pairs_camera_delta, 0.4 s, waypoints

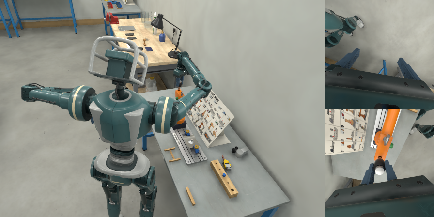R 120 -178 1569, -5 77 63, -68 43 -59, 29. L -510 59 1539, -4 78 62, -58 -53 62, 110. Base. Camera 1956, 5 -78 -62

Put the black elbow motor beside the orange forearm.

R: position x=-2 y=+5 z=+4 grip=-28 | L: position x=+0 y=+0 z=+0 | base forward=+0 left=+0 turn_left=+0.0
